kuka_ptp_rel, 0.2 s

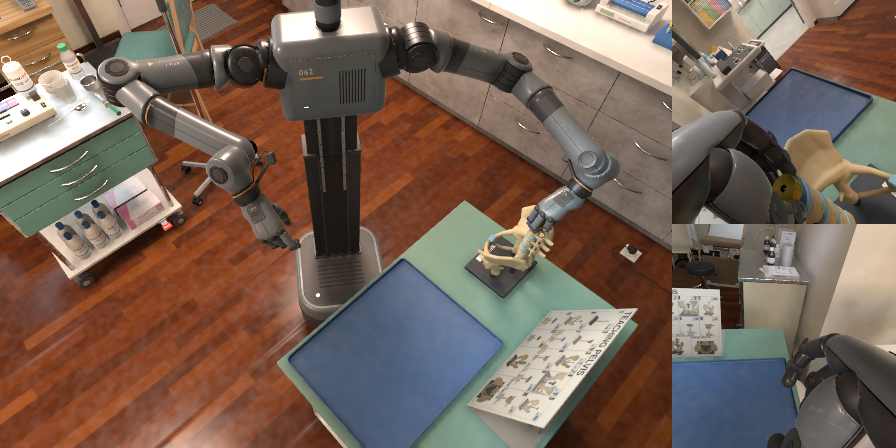R joints 44 96 -51 141 71 -38 69, 483 -144 475, -12 44 -89, 99 15 -6, 28, tips 17 16 108, 27 77 109, 6 43 74, -13 40 67. L joints -5 70 5 79 110 -81 -84, 421 540 297, 1 -3 -100, -40 92 -4, 21, tips 18 -28 124, 25 -65 125, 6 -64 124, -14 -42 57. Torso joints 912. Base. Camera 1100 -79 1389, -57 4 -82, 11 99 -3

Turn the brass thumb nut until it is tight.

R: PTP_REL {A1 -0.12, A2 0.26, A3 0.05, A4 0.34, A5 -0.27, A6 0.13, A7 0.31}
R: GRIP(27.6)
L: PTP_REL {A1 9.03, A2 -0.20, A3 -6.92, A4 -6.91, A5 -0.36, A6 -9.65, A7 -12.23}
L: GRIP(5.3)
